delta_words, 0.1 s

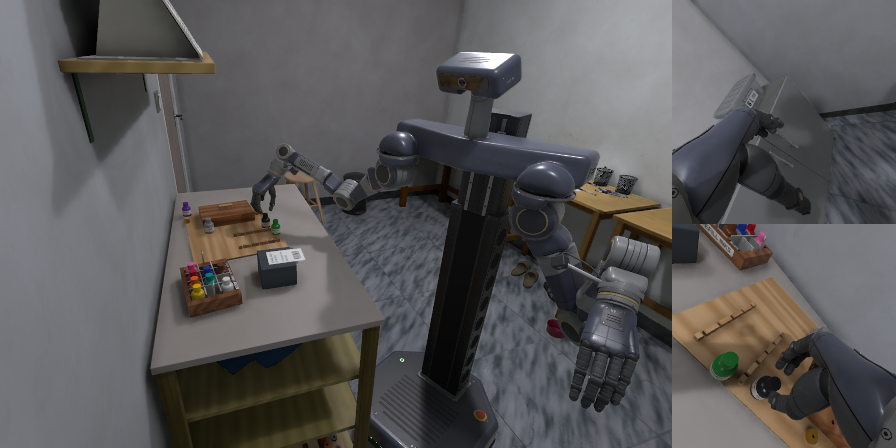R -266 593 1337, 0 100 0, -78 0 -63, 31, tips 15 24 125, 24 70 126, 7 70 126, -10 40 66, -21 39 60. L 443 508 453, -12 98 -16, 58 20 79, 96, tips 15 12 123, 21 -106 124, 4 -106 125, -13 -107 122, -28 -104 102. Base. Camera 680, 1 44 90, 100 -3 0

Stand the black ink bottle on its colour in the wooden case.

R down 15 near 1 close 10t500505500i500494500m500495500r500500499l500500500 L right 0 B500500500
